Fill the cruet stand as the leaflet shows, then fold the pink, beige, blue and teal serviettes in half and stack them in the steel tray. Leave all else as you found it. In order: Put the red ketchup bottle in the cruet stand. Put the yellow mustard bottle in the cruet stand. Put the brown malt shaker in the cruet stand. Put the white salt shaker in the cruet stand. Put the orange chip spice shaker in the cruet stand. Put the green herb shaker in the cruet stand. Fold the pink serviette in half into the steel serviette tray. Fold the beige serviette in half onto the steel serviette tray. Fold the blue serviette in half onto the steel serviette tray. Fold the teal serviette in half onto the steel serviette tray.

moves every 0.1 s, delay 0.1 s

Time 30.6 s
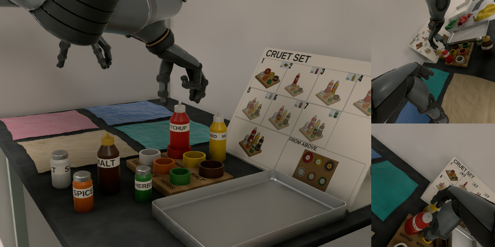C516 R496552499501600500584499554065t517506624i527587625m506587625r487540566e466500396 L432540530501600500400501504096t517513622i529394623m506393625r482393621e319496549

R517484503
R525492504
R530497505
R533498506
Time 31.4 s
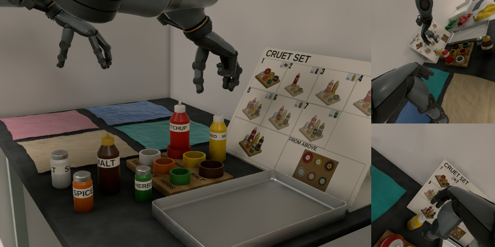C516 R518551503500600499584500554065t517506624i527587625m506587625r487540566e468494405 L432540530501600500400501504096t517513622i529394623m506393625r482393621e319496549

R505528500
R502532499m500499500
R500534499i500499500e495506507
R500534500
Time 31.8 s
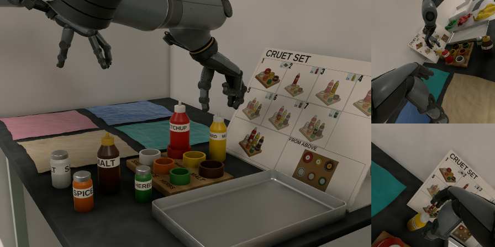C516 R520566503500600499584500554064t517507624i527587625m506586625r487540566e466497409 L432540530501600500400501504096t517513622i529394623m506393625r482393621e319496549

R500530500
R499526499e497501508
R500518500e499498507
R501510500
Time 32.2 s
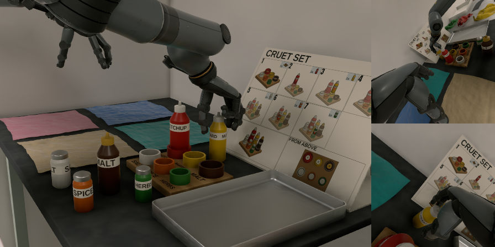C516 R520575503500600500584500554063t517507624i527586625m506586625r487540566e464498413 L432540530501600500400501504096t517513622i529394623m506393625r482393621e319496549

hold
R500501500
hold
hold
hold
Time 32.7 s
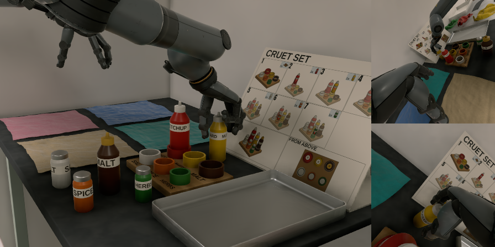C516 R520577503500600500584500554063t517507624i527586625m506586625r487540566e464498413 L432540530501600500400501504096t517513622i529394623m506393625r482393621e319496549

hold
Rt500505500i500495500m500495500
hold
Rt500505500i500495500m500495500
Rt500504500i500495500m500495500
Rt500504500i500495500m500495500
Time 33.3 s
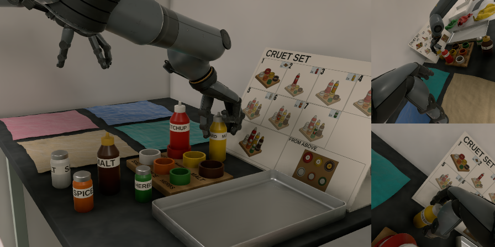C516 R520577503500600500584500554053t517512624i527581625m506581625r487540566e464498413 L432540530501600500400501504096t517513622i529394623m506393625r482393621e319496549

Rt500504500i500495500m500495500
Rt500504500i500495500m500495500
Rt500504500i499495500m500495500
Rt500504500i499494500m500494500
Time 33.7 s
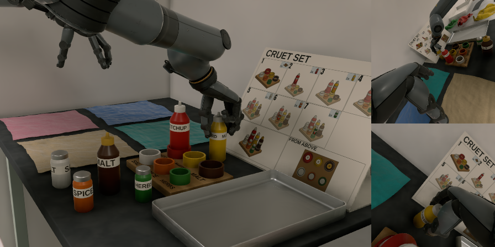C516 R520577503500600500584500554042t517516624i526575625m506574625r487540566e464498413 L432540530501600500400501504096t517513622i529394623m506393625r482393621e319496549

Rt500504500i499494500m500494500
Rt500499500i500499500m500494500
Rm500494500
Rt500503499i500496499m500499499
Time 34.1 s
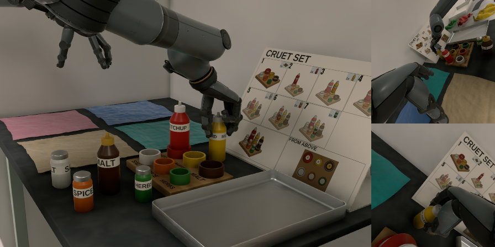C516 R520577503500600500584500554037t517517624i526572625m506568625r487540566e464498413 L432540530501600500400501504096t517513622i529394623m506393625r482393621e319496549

Rt500510499i499494499m500498499r500500499
Rt500511499r500500497
Rt501511499m500497499
Ri500494499r500500497
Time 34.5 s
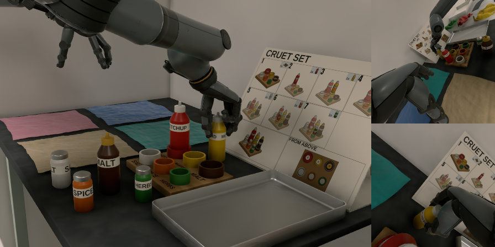C516 R520577503500600500584500554035t516518624i526571625m506568625r487540565e464498413 L432540530501600500400501504096t517513622i529394623m506393625r482393621e319496549

Rr500500497
Rt502510498m500496498r500500497
Rt502511498r500500497
Rr500500497
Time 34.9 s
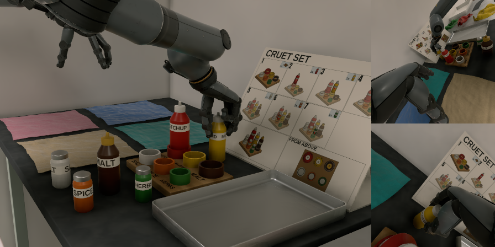C516 R520577503500600500584500554035t517518623i526571625m506568624r487540561e464498413 L432540530501600500400501504096t517513622i529394623m506393625r482393621e319496549

R500496500i499493499
R500490499m500496499r500501498
R500481499t501512498i499492498
R501473498r500501499
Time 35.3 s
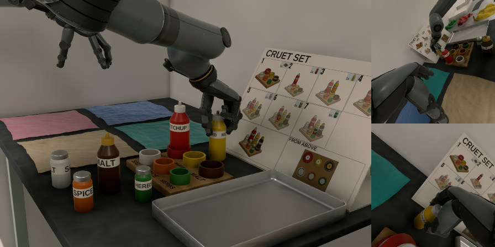C516 R520574503500600500584500554034t517519623i526571625m506568624r487541558e465497411 L432540530500600500400500504096t517513622i529394623m506393625r482393621e319496549

R500470497501500501500t501513498m500495498r500501499
R500471493r500501499
R498478486r500501499
R495487478t501514498
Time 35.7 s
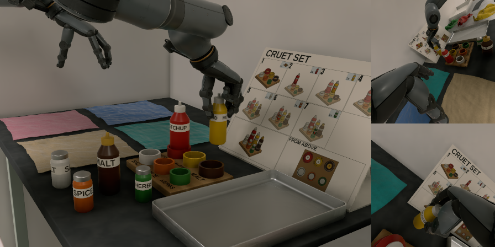C516 R519561500500600501584500554034t517519623i526571625m506567624r486542557e469493404 L432540530501600500400501504096t517513622i529394623m506393625r482393621e319496549

R489495474
R481499476e499504470
R475501479
R473502482
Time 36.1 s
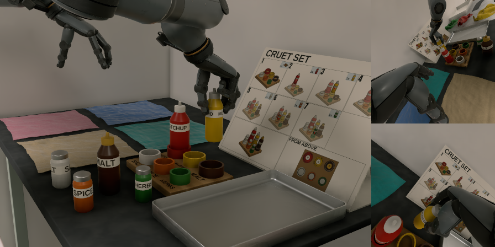C516 R513560490500600501584500554034t516519623i526571625m506567624r486543556e469494390 L432540530500600500400500504096t517513622i529394623m506393625r482393621e319496549

R477504486
R485507491
R493509495
R497509498
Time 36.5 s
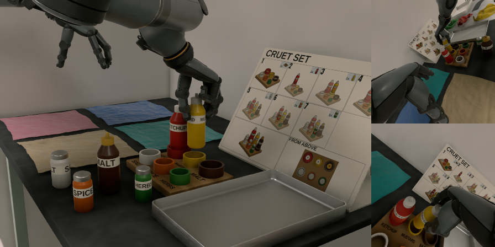C516 R505562485500600501584500554034t516519623i526571625m506567624r486543556e468495385 L432540530501600500400501504096t517513622i529394623m506393625r482393621e319496549

R500506500
hold
hold
R499499500
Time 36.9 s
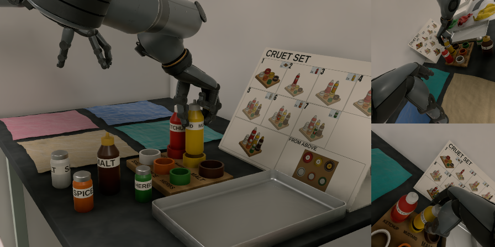C516 R505565485499600501584500554034t516519623i526571625m506567624r486543556e467495385 L432540530500600500400500504096t517513622i529394623m506393625r482393621e319496549

hold
R500501499
R500502499499500499500
R500505498
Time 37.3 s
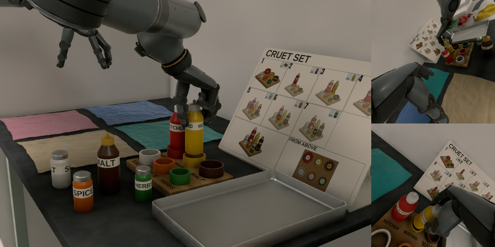C516 R505565484500600500584500554034t516519623i526571625m506567624r486543556e467495385 L432540530501600500400500504096t517513622i529394623m506393625r482393621e319496549

R499507499
R499509499
R500509500
R500509500
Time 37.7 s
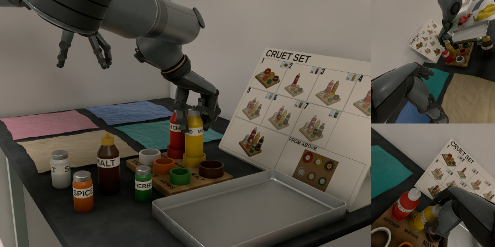C516 R505569484500600500584500554034t516519623i526571625m506567624r486543556e467497386 L432540530501600500400501504096t517513622i529394623m506393625r482393621e319496549

R500508500
R500506500t503514498i499492498
R500504499
hold
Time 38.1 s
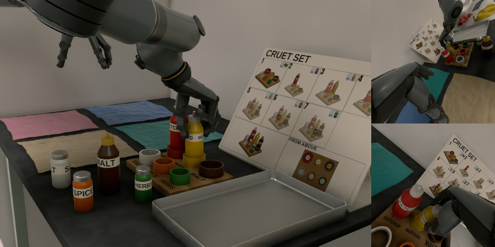C516 R505572484500600500584500554034t517519624i526571625m506567624r486543556e466498386 L432540530501600500400501504096t517513622i529394623m506393625r482393621e319496549

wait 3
Rt501507499i500496499m500498499
Rt501500500i500500501m500499500
Rt500499500i500501500m500501500
Rt500498500i500501500m500502500
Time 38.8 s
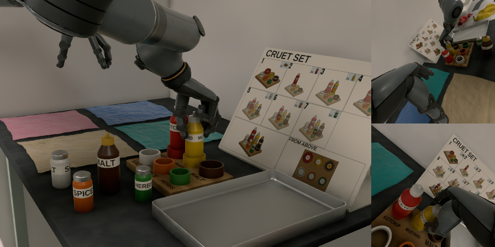C516 R505572484500600500584500554037t517517624i526572625m506568624r486543556e466498386 L432540530501600500400501504096t517513622i529394623m506393625r482393621e319496549

Rt500498500i500502500m500502500
Rt500498500i500503500m500503500
Rt500493500i501508500m500512500r500499504
R500500500t500492500i501510500m500514500r500498506
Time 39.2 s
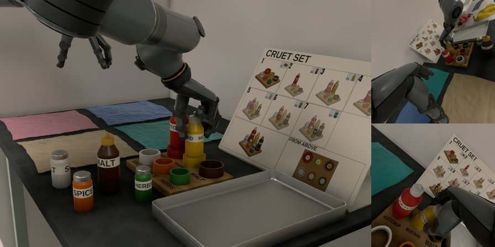C516 R505572484500600500584500554044t517514624i526576625m506573624r487542557e466498386 L432540530501600500400501504096t517513622i529394623m506393625r482393621e319496549

Rt500495500r500498507
Rr500499505
Rr500500504
hold
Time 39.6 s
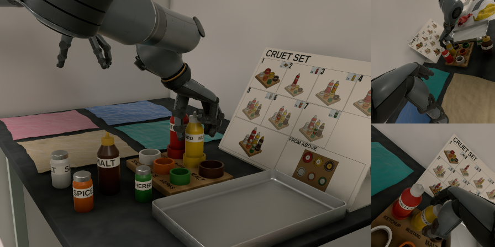C516 R505572484500600500584500554058t517509624i527584625m506584624r487540565e466498386 L432540530501600500400501504096t517513622i529394623m506393625r482393621e319496549

Rr500500502
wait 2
R499493500
R499485500
R500477500e502494495
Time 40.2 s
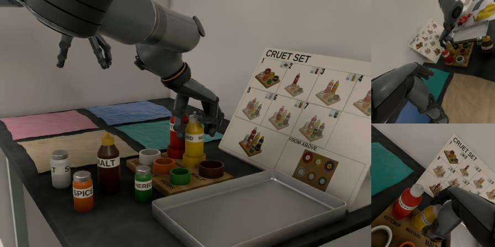C516 R505570484500600500584500554059t517509624i527584625m506584624r487540567e467497386 L432540530501600500400500504096t517513622i529394623m506393625r482393621e319496549

R499471500
R499465499
R498462498
R492467496500498500500
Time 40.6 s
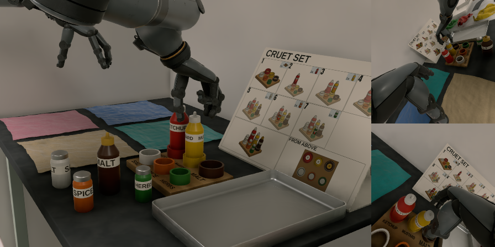C516 R504557484501600500584500554059t517509624i527584625m506584624r487540567e469491383 L432540530501600500400501504096t517513622i529394623m506393625r482393621e319496549

R485476491500497500500t500499500i500501500m500501500
R477487485500496501500
R470495481499494501500i500502500m500501500
R466499479499494500500
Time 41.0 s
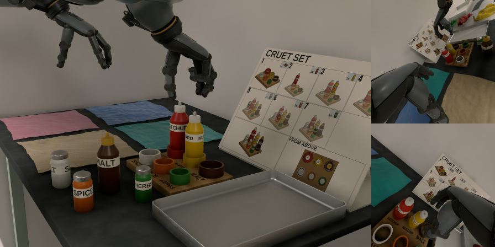C516 R495548478500600500581500559060t517509624i527585625m506585624r487540567e468487374 L432540530501600500400501504096t517513622i529394623m506393625r482393621e319496549

R466500478500494500500t500499500m500501501e491496474
R466501478500494501500
R466501478500493501500t500498500i500501500m500501500
R466501478500493500500
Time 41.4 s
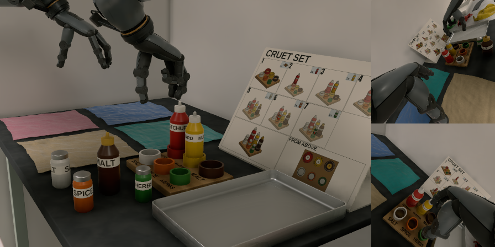C516 R482548469500600500576500565062t517508624i527586625m506586625r487540567e464484363 L432540530501600500400501504096t517513622i529394623m506393625r482393621e319496549

R466500479499494500500t500498500i500501500m500501500
R466501479499494500500m500501500
R468503480500494501500i500501500m500501500
R475511484500495501500
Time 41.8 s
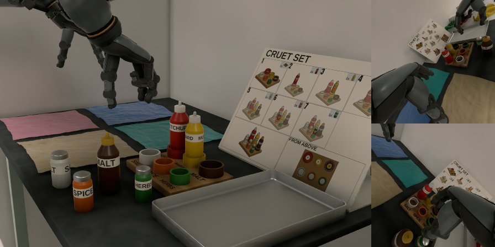C516 R467548460501600500569499573064t517506624i527587625m506587625r487540567e460479354 L432540530501600500400501504096t517513622i529394623m506393625r482393621e319496549

R483520488
R491530494500498500500
R497537498
R500539500
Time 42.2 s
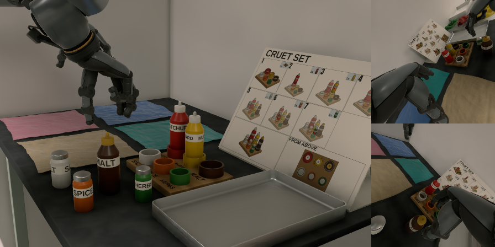C516 R460558456501600500566499576065t517506624i527587625m506587625r487540567e458484352 L432540530501600500400501504096t517513622i529394623m506393625r482393621e319496549

R500536500
R499530500
R500522500
R500515499
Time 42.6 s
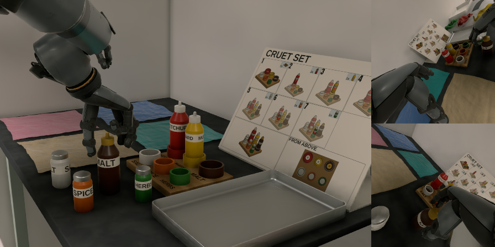C516 R460572456500600500566500575065t517506624i527587625m506587625r487540567e456491354 L432540530501600500400501504096t517513622i529394623m506393625r482393621e319496549

R500509500
R500504500
R500501500
hold
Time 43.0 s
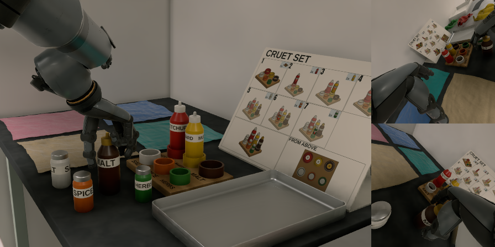C516 R460576456501600500566499575065t517506624i527587625m506587625r487540567e455493354 L432540530501600500400501504096t517513622i529394623m506393625r482393621e319496549

R500500500
Rt500503500i500499500m500497500
Rt500505500i500497500m500495500
Rm500495500
Rt500504500i500497500m500495500
Rt500504500i500496500m500495500
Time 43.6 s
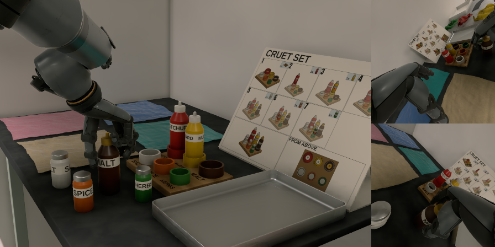C516 R460576456501600500566499575056t517511624i527584625m506582625r487540567e455493354 L432540530501600500400501504096t517513622i529394623m506393625r482393621e319496549

Rt500504500m500495500
Rt500504500i500496500m500495500
Rt500504500i500495500m500495500
Rt500504500m500495500
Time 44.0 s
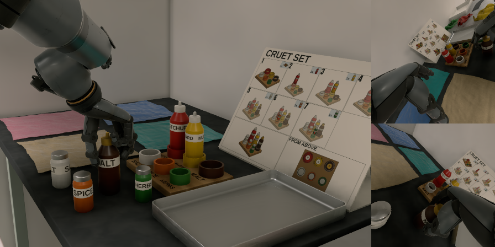C516 R460576456501600500566499575046t517515624i527580625m506576625r487540567e455493354 L432540530501600500400501504096t517513622i529394623m506393625r482393621e319496549

Rt500504500i499494500m500495500
Rt500504500i499494500m500495500
Rt500499500i499494500m500499500
Rt500501499i500498499m500499499
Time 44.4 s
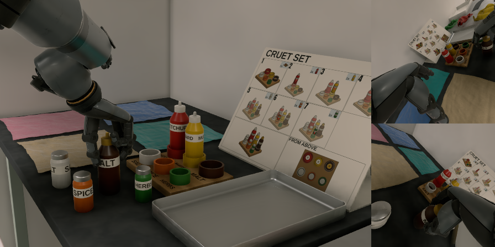C516 R460576456501600500566499575040t517516624i526574625m506572625r487540567e455493354 L432540530501600500400501504096t517513622i529394623m506393625r482393621e319496549

Rt500507499i500497499m500497499r500500499
Rt501513498i500496499m500495498r500500497
Rt501511499m500495499
Rr500500497
Ri500495499r500500497
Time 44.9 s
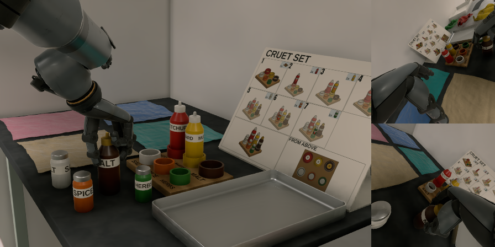C516 R460576456501600500566499575038t517518623i526573625m506572625r487540564e455493354 L432540530501600500400501504096t517513622i529394623m506393625r482393621e319496549

Rr500500497
Rr500500497
Rt500511498m500495498r500500497
R500499500m500494498
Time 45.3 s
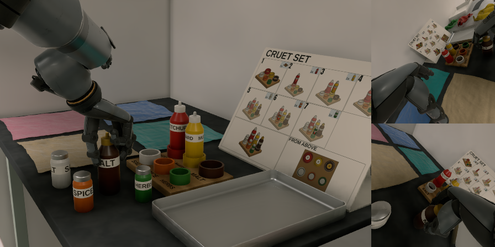C516 R460576456501600500566500575038t517518623i526573625m506572625r487540560e455493354 L432540530501600500400501504096t517513622i529394623m506393625r482393621e319496549

R500493500i500494499r500501498
R500485500r500501498
R500476500t501512498
R500469500499501501500r500501499
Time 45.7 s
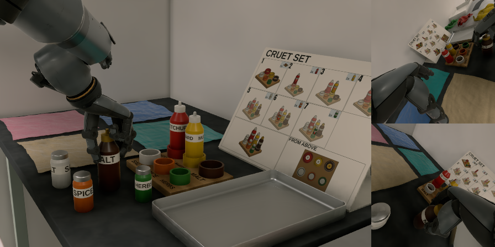C516 R460572456501600500566500575038t517518623i526573625m506572624r487541558e456489354 L432540530501600500400500504096t517513622i529394623m506393625r482393621e319496549

R501466500t502514498i499493499m500493498
R503465501r500501499
R510472501500502500500
R519480501500505500500
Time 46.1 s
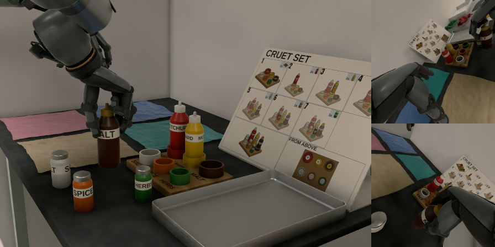C516 R463557456500600499567501574038t517518623i526573625m506571624r486542556e459481352 L432540530501600500400501504096t517513622i529394623m506393625r482393621e319496549

R529489502500507500500
R536496502500508500500
R538500503501509500500
R538500503501509500500e503505506
